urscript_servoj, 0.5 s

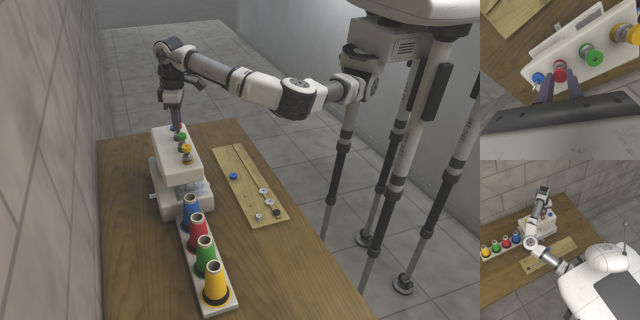R joints -33 100 80 80 82 101 149, 814 -82 240, 0 -1 -100, 31 95 -1, 25. Torso joints 583. Base. Camera 949 869 775, -27 -77 -58, -94 33 0
servoj([-0.5754, 1.7393, 1.4015, 1.4040, 1.4266, 1.7544, 2.6006])
rq_move(197)
set_torso([0.583])
set_base([0.000, 0.000, 0.0000])

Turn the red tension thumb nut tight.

servoj([-0.5781, 1.7505, 1.4152, 1.4094, 1.4182, 1.7424, 2.3375])
rq_move(163)
